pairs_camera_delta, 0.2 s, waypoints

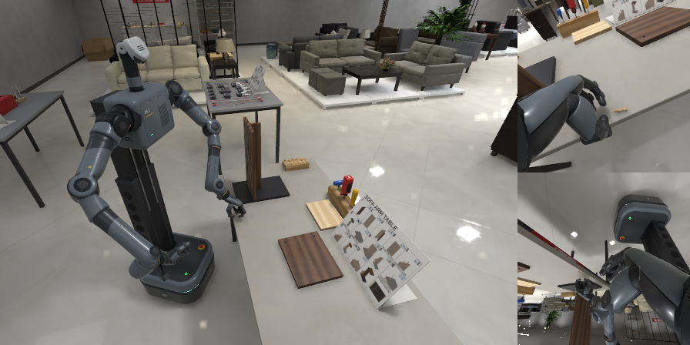R -316 328 1167, 69 -47 55, -24 57 79, 45, tips 17 16 123, 26 78 124, 6 77 124, -15 78 121. L -128 257 1510, -1 97 24, -97 6 -25, 8, tips 17 -30 107, 25 -64 109, 6 -44 75, -13 -40 67. Base. Camera 1799, -1 -83 -56

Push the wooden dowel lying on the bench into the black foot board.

R: position x=+0 y=+0 z=+0 grip=+1 thumb thumb_x=+0 thumb_y=+0 thumb_z=+0 index index_x=+0 index_y=+0 index_z=+0 middle middle_x=+0 middle_y=+0 middle_z=+0 ring ring_x=+0 ring_y=+0 ring_z=+0 | L: position x=+4 y=+10 z=-4 rotation rx=+0.0 ry=-0.1 rz=+0.0 grip=+1 thumb thumb_x=+0 thumb_y=+1 thumb_z=+0 index index_x=+0 index_y=+0 index_z=+0 middle middle_x=+0 middle_y=+0 middle_z=+0 ring ring_x=+0 ring_y=+0 ring_z=+0 | base forward=+0 left=+0 turn_left=+0.0
